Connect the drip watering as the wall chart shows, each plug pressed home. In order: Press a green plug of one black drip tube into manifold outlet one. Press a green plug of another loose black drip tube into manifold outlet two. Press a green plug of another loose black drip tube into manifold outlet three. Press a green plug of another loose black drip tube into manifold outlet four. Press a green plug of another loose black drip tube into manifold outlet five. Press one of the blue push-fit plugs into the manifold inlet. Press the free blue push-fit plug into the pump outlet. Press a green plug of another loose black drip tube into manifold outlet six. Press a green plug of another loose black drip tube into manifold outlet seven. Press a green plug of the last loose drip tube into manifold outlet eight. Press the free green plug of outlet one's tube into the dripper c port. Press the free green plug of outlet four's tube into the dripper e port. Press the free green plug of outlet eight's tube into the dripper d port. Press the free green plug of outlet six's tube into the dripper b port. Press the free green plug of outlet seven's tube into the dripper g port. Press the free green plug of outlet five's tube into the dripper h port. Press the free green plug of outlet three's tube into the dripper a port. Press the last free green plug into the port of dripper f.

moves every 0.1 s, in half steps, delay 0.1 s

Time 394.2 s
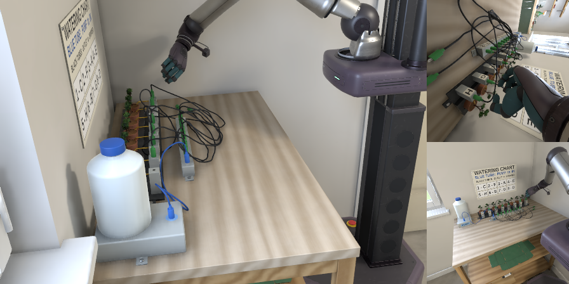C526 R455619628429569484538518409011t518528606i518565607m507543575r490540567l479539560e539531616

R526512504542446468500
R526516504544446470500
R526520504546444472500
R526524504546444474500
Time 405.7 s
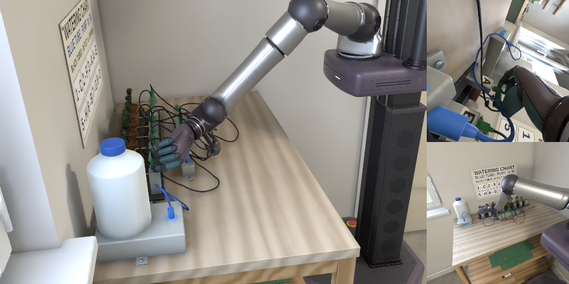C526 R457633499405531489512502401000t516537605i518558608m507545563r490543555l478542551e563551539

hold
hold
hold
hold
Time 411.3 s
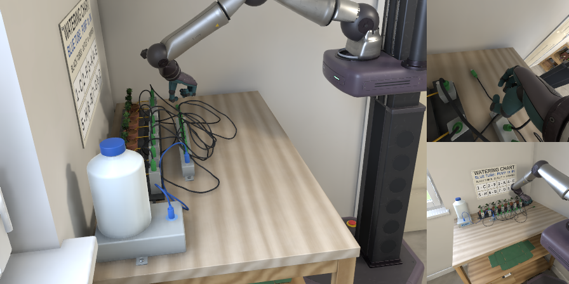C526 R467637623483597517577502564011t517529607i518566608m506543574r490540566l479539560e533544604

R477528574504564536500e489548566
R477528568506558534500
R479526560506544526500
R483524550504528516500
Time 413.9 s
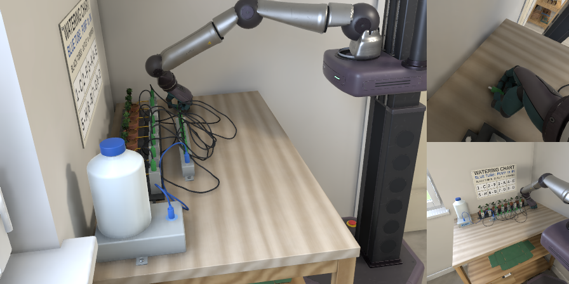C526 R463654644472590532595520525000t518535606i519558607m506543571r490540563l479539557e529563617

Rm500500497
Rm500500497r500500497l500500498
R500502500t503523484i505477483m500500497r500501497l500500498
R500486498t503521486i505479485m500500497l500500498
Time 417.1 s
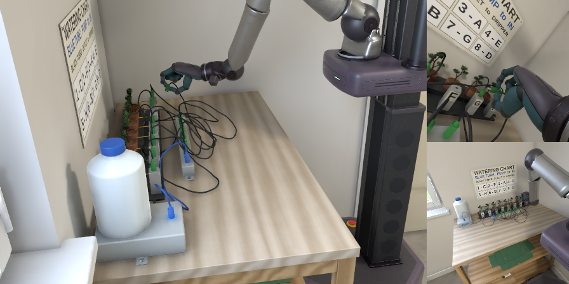C526 R458621612429570509430429501002t517534607i520557608m506545562r490543555l478542550e544528582

R490490468540434502500i502483488e486518506
R490492468542436504500i503483489
R490496470544438506500
R490496470546440508500
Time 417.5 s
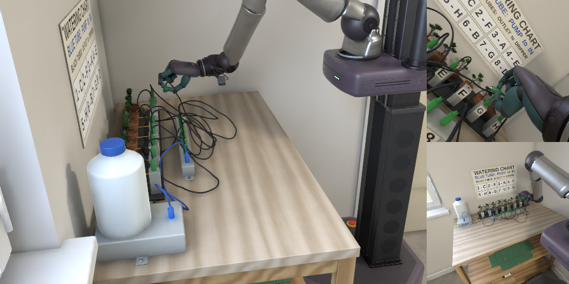C526 R456620606427568499439434457002t518534606i518557608m506545562r490543555l478542550e542531582

R488498470548442508500
R488498472550444507500t502515492i504485490
R488500474552448507500t501511495i502488493
R488502476558454505500t501508497i502491495
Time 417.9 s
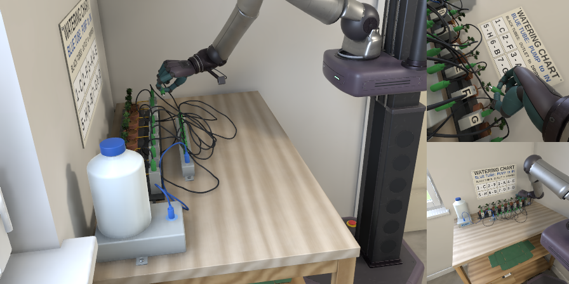C526 R453620600426567494462451421002t518534607i520557608m506545562r490543555l478542550e540535581

R488502478562458505500e508520458
R486504478562458507500e506526456
R484508478558456509500
R480510480546456514500
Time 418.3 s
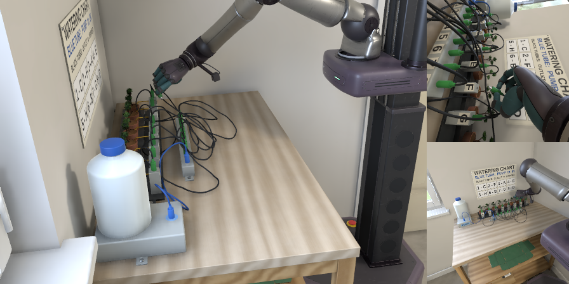C526 R450621596424565499488484402002t518534607i519557609m506545562r490543555l478542550e541539574

R480512484532458514500
R484510488518464512500
R488508494508472508500
R492504496502482506500t500509495
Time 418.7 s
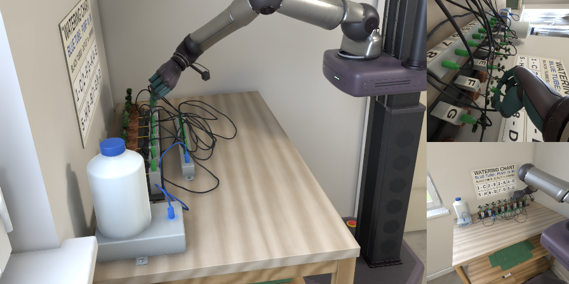C526 R446623593421560491511500401002t518534607i519557609m506545562r490543555l478542550e538545575

R496502500500490504500
hold
R500500500
R502498500500498500500
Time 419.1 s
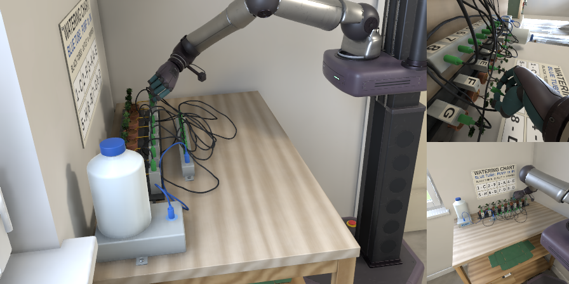C526 R446623593420559487516500401002t518534607i519557609m506545562r490543555l478542550e537546576

hold
R502498502
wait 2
R502504500502500514500
R502510500504500528500
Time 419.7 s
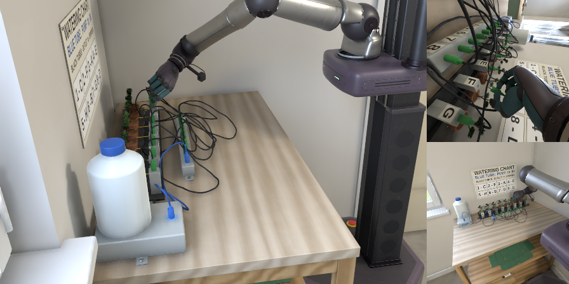C526 R446623593420559487516500401002t518534607i519557609m506545562r490543555l478542550e537547576

R502518498504500538500
R502520498504498542500
R502524498504498538500
R502526500504498530500
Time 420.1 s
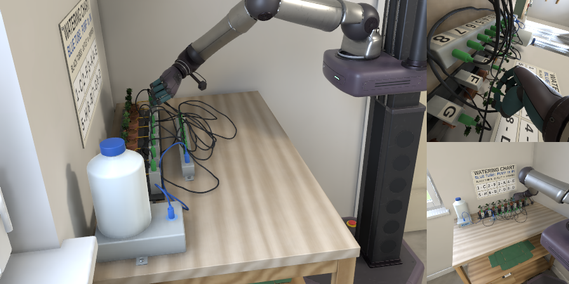C526 R445626592409540488516507402002t518534607i519557609m506545562r490543555l478542550e537550575

R502522502502500518500
R502514502
R502508502
R502506500
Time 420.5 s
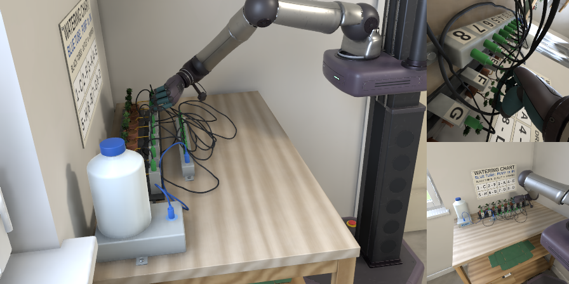C526 R445629592405530488516510402002t518534607i519557609m506545562r490543555l478542550e536553575

R502506502
R502508502
R502510504498498500500
R502512508496500498500t501510495i501490494
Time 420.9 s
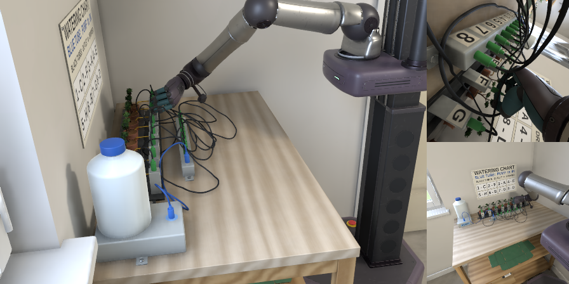C526 R445630592405530488516510402002t517534607i519557609m506545562r490543555l478542550e535554576

R504510508496500498500t502512494i502489493
Rt502513493i503487492
R502506504t502515492i503485491
R502504506500500500500t503516491i503484489
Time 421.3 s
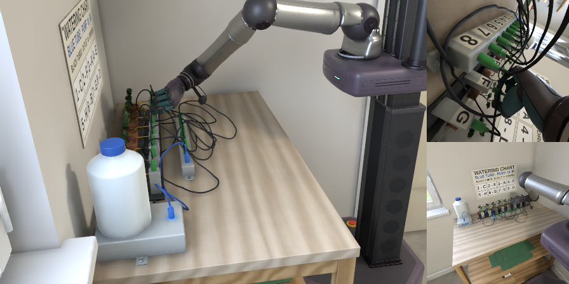C526 R445632592406530487516508402002t517535606i519557609m506545562r490543555l478542550e535555577

Rt503518490i504482488
R502504504t504520488i505480486m500500501
R500512508496504500500t505526483i506476481
R500520512494510498500t505526482i506475480
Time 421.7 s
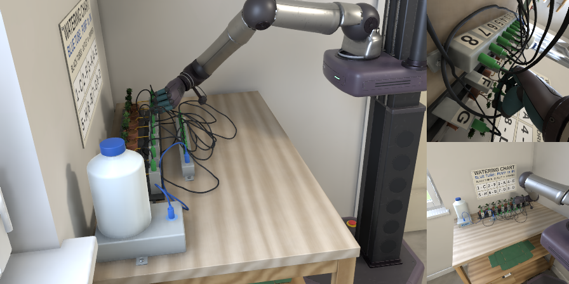C526 R445632592406530487516507402001t517535606i518557609m506545562r490543555l478542550e535555577

R502526512494518498500t505526481
R502530512498528498500
R504530512500540498500e516496464
R506528512502548498500t506525482
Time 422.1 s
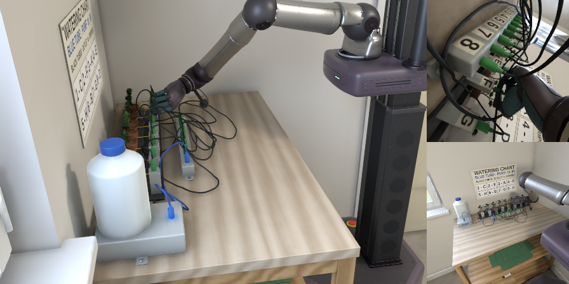C526 R445633593405530497505504400000t515537606i518558609m506545563r490543555l478542550e536554574

R506522510502538498500
R506522512
hold
hold
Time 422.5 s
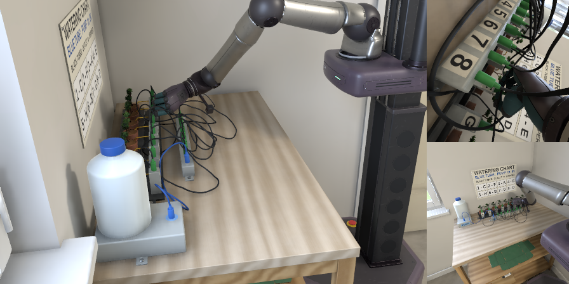C526 R445634594405529514486503401000t514537606i518559609m506545563r490543555l478542550e538552570

Ri507473479
R504518510
R502506500t506518488i505479486m500499502r500499502l500499501
R500492490t504504498i501494495m500498507r500498507l501497504
R500488490t503493501i499506498m500499507l501497509
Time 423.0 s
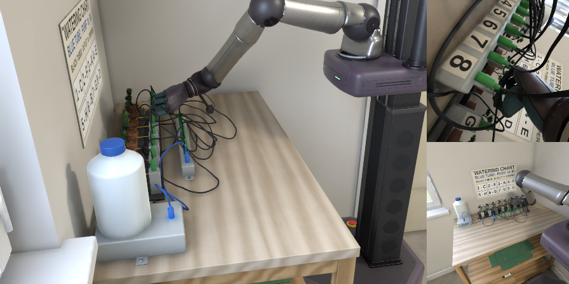C526 R445634593406530515485503401000t515537606i518558609m506545564r490543557l478541551e539551569

R500490492t502491502i499508499r500498508
R502492494t502491502i499509500m500500502
R508496498t500494500i499504501m500500502
R520496498t500498499m500500504
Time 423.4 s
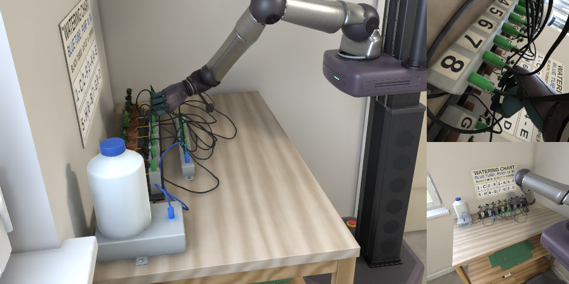C526 R445633592406531516485504401013t518527608i517566607m506544570r490540565l479539559e540550568

R530494498t500502499i500499501
R536486496i500499500
R538480498
R528484500
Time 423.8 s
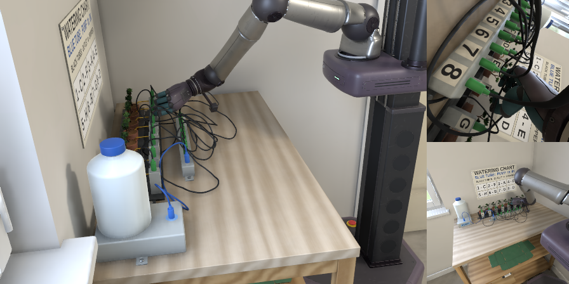C526 R450631591406531516485504401012t518528607i517566608m506544574r490540566l479539560e542546566

hold
hold
R500498502
hold
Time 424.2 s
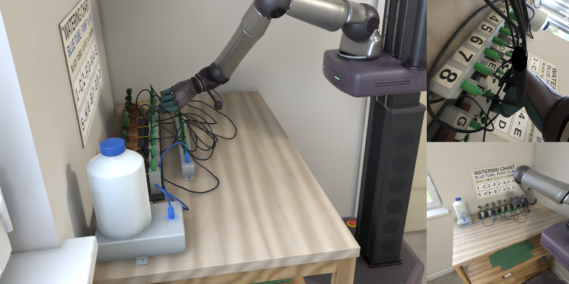C526 R452630591406530516485504401012t518528607i517566608m506544574r490540566l479539560e543545565

R502494502
R508474500
R518448498
R538416494500502498500
R562398491498502494500e566402481
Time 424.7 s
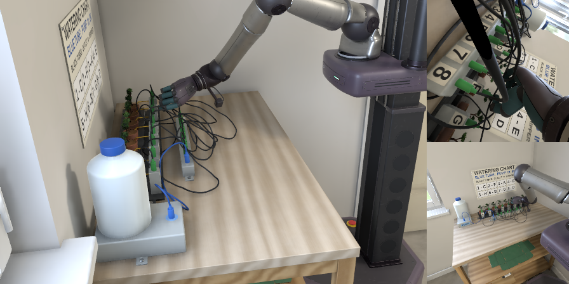C526 R454624590406530516485504401012t518528607i517566608m506544574r490540566l479539560e546538564

R586394485496504490500e586388481
R604406481494506486500e600386487
R618426477492508482500e608388495
R626446477492508480500e612396503
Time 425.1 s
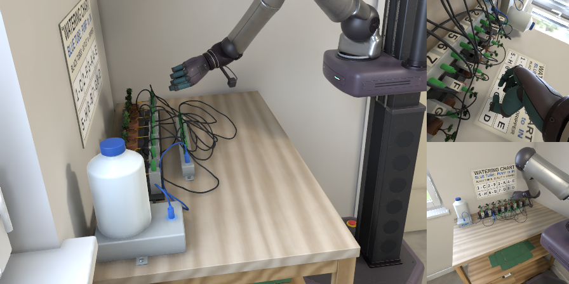C526 R469607587409536517482503402012t518528607i517566608m506544574r490540566l479539560e563518561

R624466479492506480500e602414509
R614482481494506482500
R590496483496504486500
R566502489
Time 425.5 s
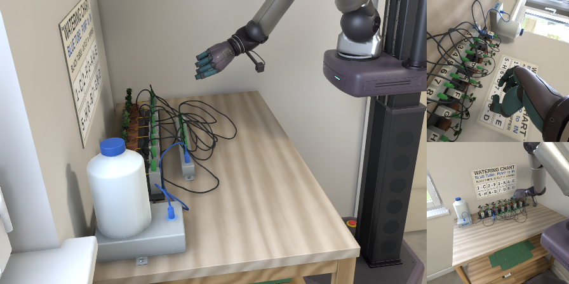C526 R490602583414547519479501402012t518528607i517566608m506544574r490540566l479539560e579505563

R538504496498502496500
hold
hold
hold
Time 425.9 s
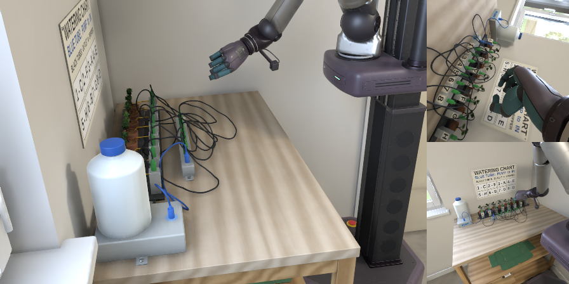C526 R496602582415550520478500403012t518528607i517566608m506544574r490540566l479539560e582503564

hold
hold
hold
hold
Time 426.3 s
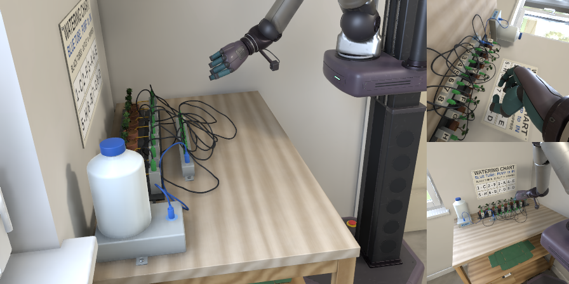C526 R496603582416550519478500403012t518528607i517566608m506544574r490540566l479539560e582503564

hold
hold
hold
hold
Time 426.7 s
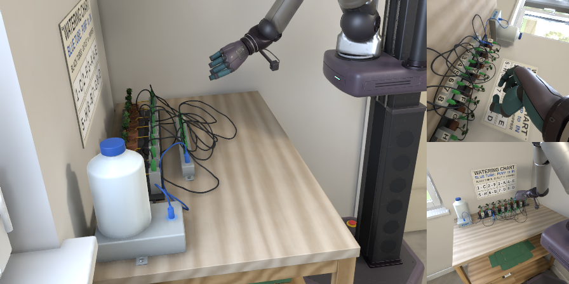C526 R496602582416550519478500403012t518528607i517566608m506544574r490540566l479539560e582503564

done
